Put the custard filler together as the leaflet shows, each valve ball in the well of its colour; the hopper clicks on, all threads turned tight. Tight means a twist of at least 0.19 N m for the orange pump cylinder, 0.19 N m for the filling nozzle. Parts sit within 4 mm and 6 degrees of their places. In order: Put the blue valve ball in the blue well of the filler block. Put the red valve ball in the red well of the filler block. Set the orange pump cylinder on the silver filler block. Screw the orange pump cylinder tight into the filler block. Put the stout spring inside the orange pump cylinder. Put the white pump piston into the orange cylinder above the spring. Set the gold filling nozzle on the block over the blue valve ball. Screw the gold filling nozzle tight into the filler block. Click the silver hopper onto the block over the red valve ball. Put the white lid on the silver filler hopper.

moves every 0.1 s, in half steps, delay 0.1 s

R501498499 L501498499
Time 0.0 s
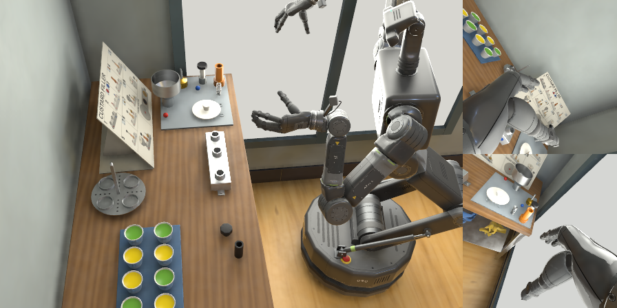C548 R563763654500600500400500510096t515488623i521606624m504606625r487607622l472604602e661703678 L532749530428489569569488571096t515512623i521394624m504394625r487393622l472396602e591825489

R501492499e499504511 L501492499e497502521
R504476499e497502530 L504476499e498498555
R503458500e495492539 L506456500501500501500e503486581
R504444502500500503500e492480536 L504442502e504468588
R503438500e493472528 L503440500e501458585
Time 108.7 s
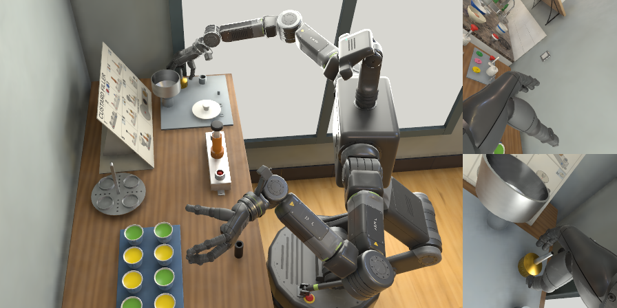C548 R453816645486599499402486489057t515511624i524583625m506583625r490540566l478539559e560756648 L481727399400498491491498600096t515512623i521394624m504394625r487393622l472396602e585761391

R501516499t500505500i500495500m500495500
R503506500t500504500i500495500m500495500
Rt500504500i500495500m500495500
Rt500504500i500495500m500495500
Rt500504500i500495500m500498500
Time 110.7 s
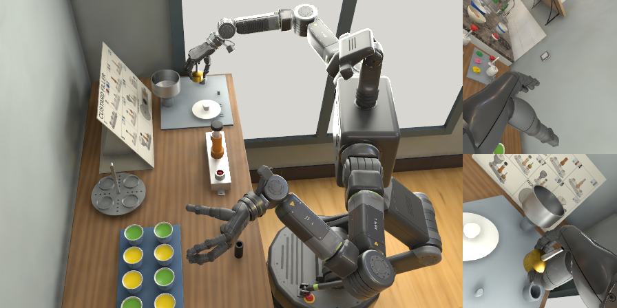C548 R472805637487599495410486460040t515518624i524573625m506574625r490541557l478541552e575753656 L481727399400498491491498600096t515512623i521394624m504394625r487393622l472396602e585761391

R574474442499456499500
R566476438499458499500
R559480434499458499500r499502499
R553482431499458499500e505498503
R548484425499456499500e497492500
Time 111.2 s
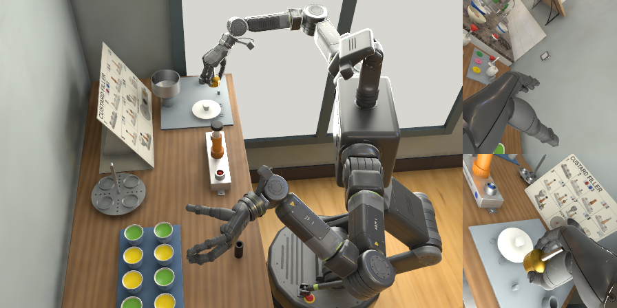C548 R489800622489599490430486430040t516518624i524573625m506574625r490542556l478541551e584755660 L481727399400498491491498600096t515512623i521394624m504394625r487393622l472396602e585761391

R540486424500458500500e488492495
R533490420500458500500e476494492
R524490416500458500500e467492487
R519490413499458499500e453488480
R512492411499458499500
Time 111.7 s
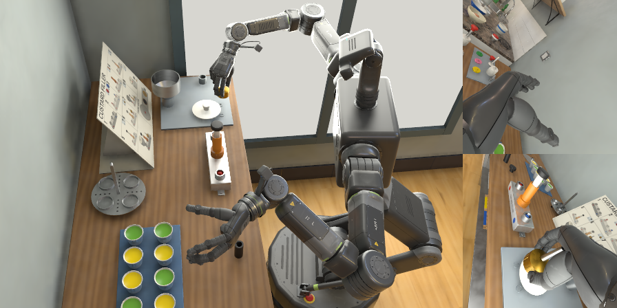C548 R498797600494599487462486408040t516518624i524573625m506574625r490543556l478541551e578753658 L481727399400498491491498600096t515512623i521394624m504394625r487393622l472396602e585761391

R505496410500458500500
R495500408500458500500
R488502403500458500500
R481504404500460500500e417498443
R477506408499464501500e419494436
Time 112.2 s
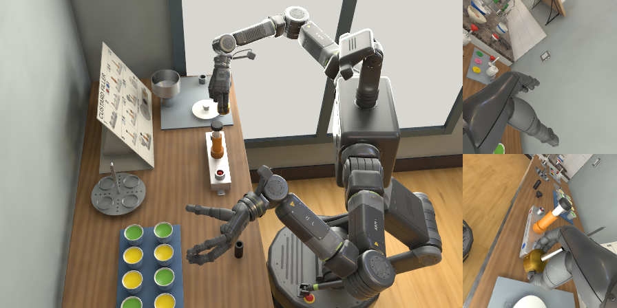C548 R497798577499599487497487401040t516518624i524573625m506574625r490543556l478541551e560752647 L481728399400498491491498600096t515512623i521394624m504394625r487393622l472396602e585761391

R472508418499468501500
R473512431499472501500
R477516448500478500500
R485520465500484500500
R491516481500490500500
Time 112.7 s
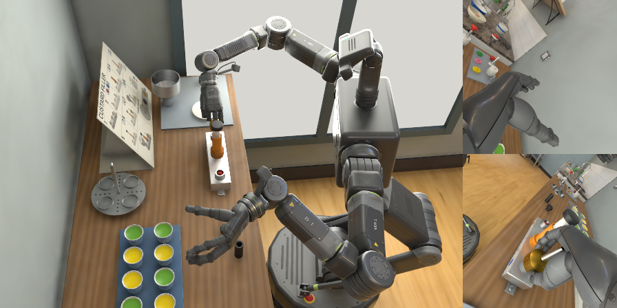C548 R491801561502599486518486403040t515518624i524573625m506574625r490543556l478541551e547753635 L481728399400498491491498600096t515512623i521394624m504394625r487393622l472396602e585761391

R496508493
hold
hold
hold
R504502504
R505510506
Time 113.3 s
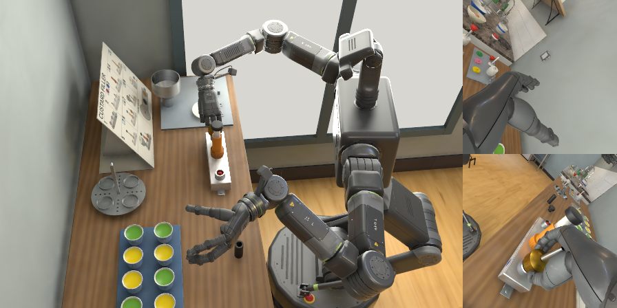C548 R490804559503599487521486403040t516518624i524573625m506574625r490543556l478541551e544755631 L481728399400498491491498600096t515512623i521394624m504394625r487393622l472396602e585761391

R504516504499500499500
R503518503
R501522501e497506497
R501526501
R503518500
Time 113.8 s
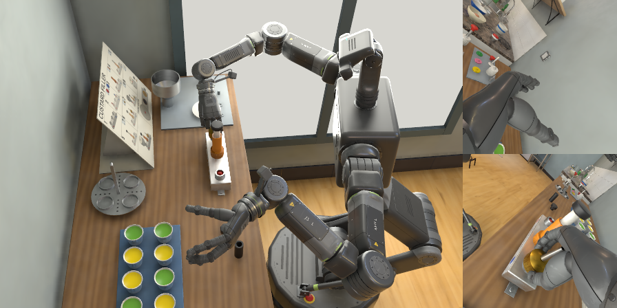C548 R490809560504599486521486403040t516518624i524573625m506574625r490543556l478541551e544757631 L481727399400498491491498600096t515512623i521394624m504394625r487393622l472396602e586761391

hold
hold
hold
R503498503500536500500
R504500502500572500500e547472552
R504500502500594500500
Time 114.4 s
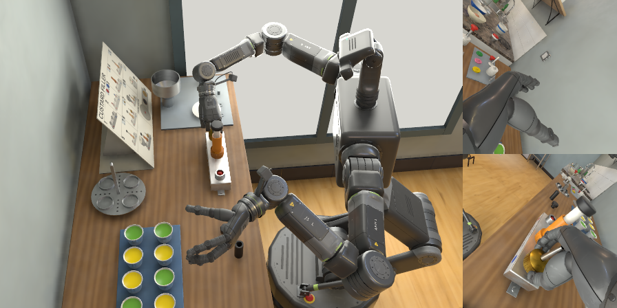C548 R490810560502599487507487401040t516518624i524573625m507574625r490543556l478541551e548756636 L481728399400498491491498600096t515512623i521394624m504394625r487393622l472396602e585761391

R504500502500592500500e548434535
R503498500499578501500
R503498500499564501500e521408487
R501498499499556501500
R500498500499548501500
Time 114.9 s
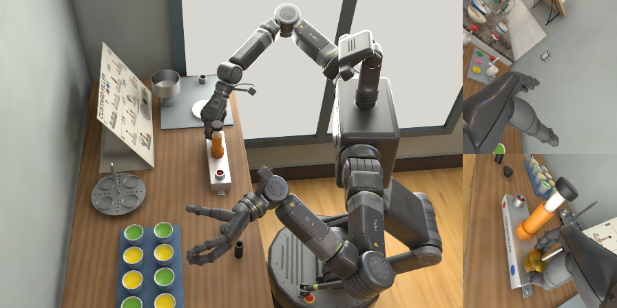C548 R490810559493599489448487415040t515518624i524573625m507574625r490543556l478541551e555741640 L481727399400498491491497600096t515512623i521394624m504394625r487393622l472396602e585761391

R501498501499536501500e500394425
R503498503499526499500e500434443
R503498503499520499500e502468469
R503500503499520499500e500496494
R501498501500520500500
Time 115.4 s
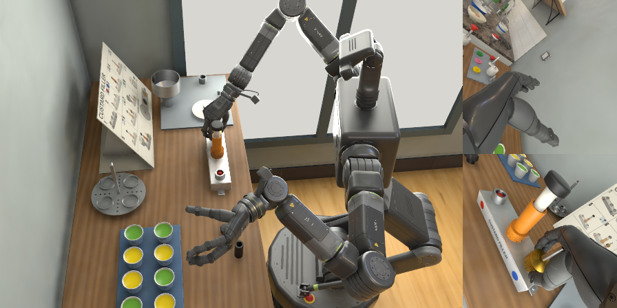C548 R490810559490599491425486435040t514519624i524573625m507574625r490543556l478541551e556720626 L481728399400498491491497600096t515512623i521394624m504394625r487393622l472396602e585761391

R501498501499522501500
R501498501499522501500
R501498504499520501500
R501498501500522500500
R501498501500542500500
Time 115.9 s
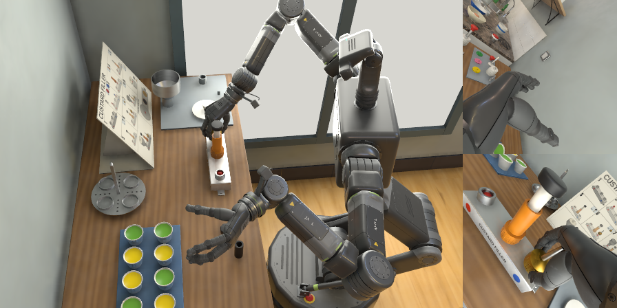C548 R490810559488599492415486449040t515519624i524573625m507574625r490543556l478541551e555727632 L481728399400498491491498600096t515512623i521394624m504394625r487393622l472396602e585761391

R501498501500570500500e469548498
R501498501499588501500
R500498500499596501500
R500496500500596500500
R500496500500596500500e444492402
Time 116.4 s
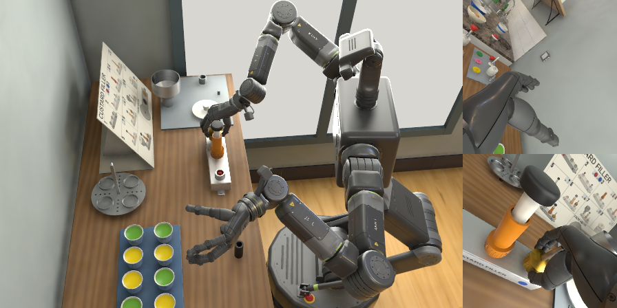C548 R490810559486599500401486509040t515519624i524573625m507574625r490543556l478541551e545734623 L481728399400498491491498600096t515512623i521394624m504394625r487393622l472396602e585761391

R501498501501596501500
R501498501501594501500t502517497i499492499m499491498
R501498501503566500500t501507499i500497499m500496499e470508430
R503498503501532499500t500499500i500501500m500501500
R503498503500508500500
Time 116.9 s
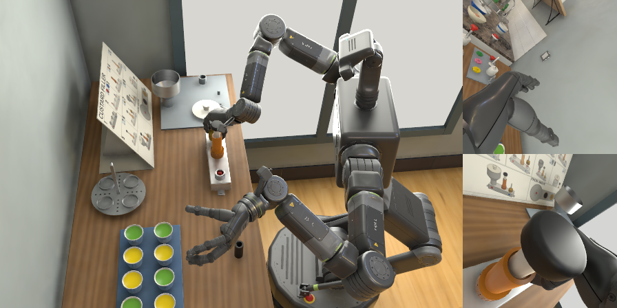C548 R490810559490599510430486570041t515518624i524573625m506575626r490543556l478541551e536735605 L481728399400498491491497600096t515512623i521394624m504394625r487393622l472396602e585761391

Rt500498500i500502500m500501500
R503498503500498500500t500498500i500502500m500502500
R501498501500494500500t500496500i500505500m500505500
R503498503500466500500t500496500i499505500r500499502l501498503
R503498503500432500500r500498506l501498506e529488562
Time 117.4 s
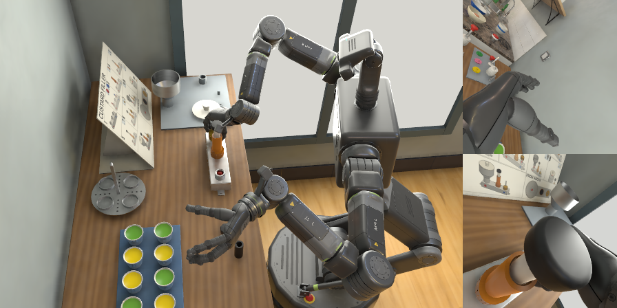C548 R490810559490599509428486569049t515514624i524578625m507579626r490543556l478541551e537734607 L481727399400498491491498600096t515512623i521394624m504394625r487393622l472396602e585761391

R505498506500408500500t500499500r500499504l500499504
R505496506499402501500r500497504l500499502e553498598
R505498506499400501500r500499505l500500502e560508602
R504496504499400501500e563510594
R504498504500402500500
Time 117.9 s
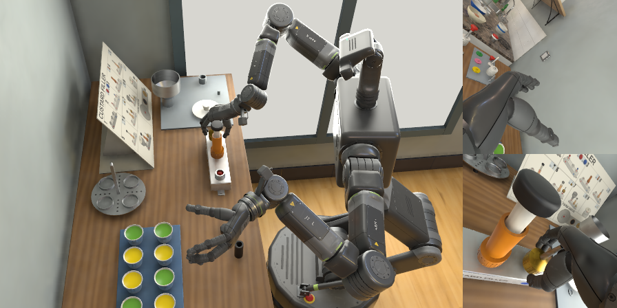C548 R490810560486599500401486499053t515512624i523581625m507581626r490540563l478539557e549734630 L481727399400498491491498600096t515512623i521394624m504394625r487393622l472396602e586761391

R501498504500406500500l501500502e547490546
R498496504499420501500r500500501
R498496504499442501500
R500496503497460500500l500500501
R497496503499466501500e502486493
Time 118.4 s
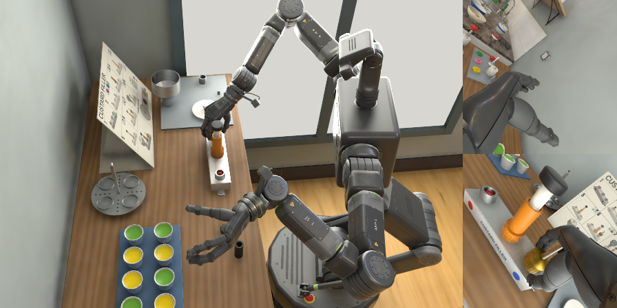C548 R491811560489599492420487441053t515513624i523581625m507581626r490540566l479539559e556731635 L481728399400498491491498600096t515512623i521394624m504394625r487393622l472396602e585761391

R497496503499468501500
R500500503500466500500
R500500503500456500500e496614552
R498498504500444500500e492630542
R500498506500434500500e481624517
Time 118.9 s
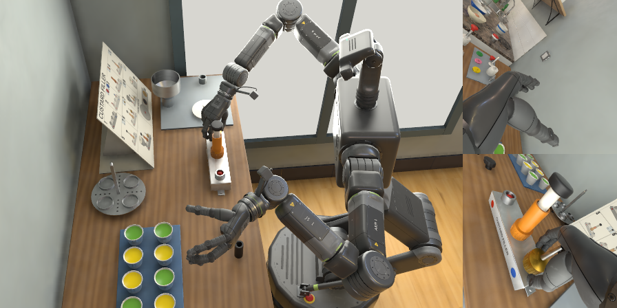C548 R490810559493599488445486417053t515513624i523581625m507581626r490540566l478539559e555747642 L481727399400498491491498600096t515512623i521394624m504394625r487393622l472396602e586761391

R500500503500422500500
R499496501499410501500
R500496500499402501500
R500498500499400501500e432524418
R500498500501400501500
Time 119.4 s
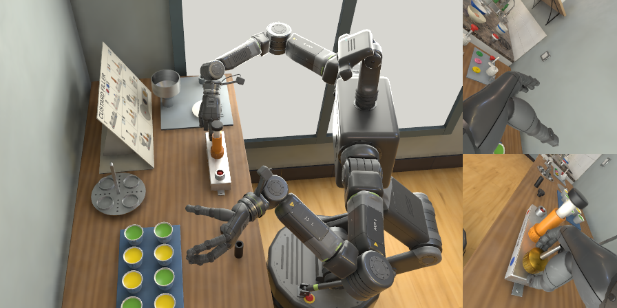C548 R490810560502599486512486402053t515513624i523581625m507581626r490540566l478539559e544764632 L481728399400498491491498600096t515512623i521394624m504394625r487393622l472396602e585761391

R499498499501400501500t500502500i500498500m500498499
R500500500501398501500t500505500i500495500m500494499e436500375
R500498500501400501500t500505500
R501496501503430500500t500505500i500495500m500495500
R504498502503466500500t500504500i500495500m500496500
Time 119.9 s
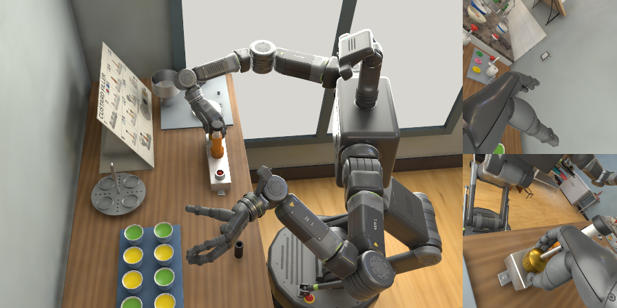C548 R490810559511599490581485443045t515517624i523576625m507576625r490540566l478539559e530764605 L481728399400498491491498600096t515512623i521394624m504394625r487393622l472396602e586761391

R504498504504490502500t500499500i500498500m500496500
Rt500502500m500499500
Rt501510499i500496499m500497499r500500498l501500499
R501498501500502500500t501517497i499493499m500494498r500500497l501500497
R501498501500530500500t502519496i499492498m500491497
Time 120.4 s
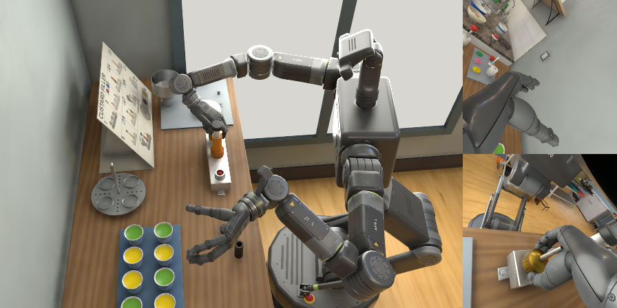C548 R490810560512599493586486450042t515518624i524574625m506575625r490540565l479539559e530764604 L481727399400498491491498600096t515512623i521394624m504394625r487393622l472396602e585761391

R503498503500568500500t502520496i499490498m499490497r500500497e529500587
R504498504500594500500r500500497l501500498
R504498504499600501500t501518496l501500498e560496621
R505498503499600501500r500500497l500500498
R505498503499602501500l500500498e571484600
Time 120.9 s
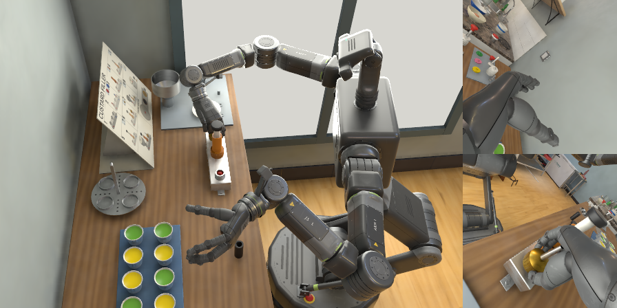C548 R490810560505599488541487410040t514519624i524574625m506574625r490540561l479539555e541763628 L481727399400498491491498600096t515512623i521394624m504394625r487393622l472396602e585761391

R504498502497602500500
R503498503499600501500t503518496r500501497l500501498e566456567
R503498503499588501500
R503498500499574501500e533436522
R503498500499564501500r500501499l500501499
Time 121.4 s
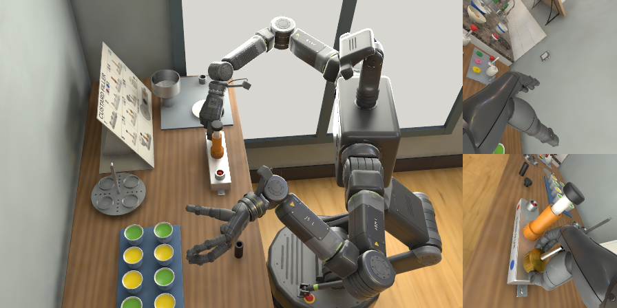C548 R490811560495599488463487408040t515519624i524574625m506574625r490541558l478540552e554753643 L481727399400498491491498600096t515512623i521394624m504394625r487393622l472396602e586761391

R503498500499558501500e513414488
R504498502500554500500e508430485
R504498502499552499500r500501499l500501499e502460487
R504498502499550499500
R504498502500556500500
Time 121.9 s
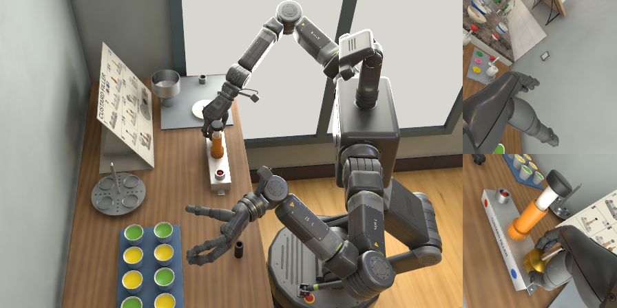C548 R490811560490599491426487435040t514519624i524574625m506574625r490542557l478542551e556740641 L481728399400498491491497600096t515512623i521394624m504394625r487393622l472396602e585761391

R503498500500568500500
R503498500500580500500
R503498500499592501500
R501498499501598501500e439494429
R501498499501602501500
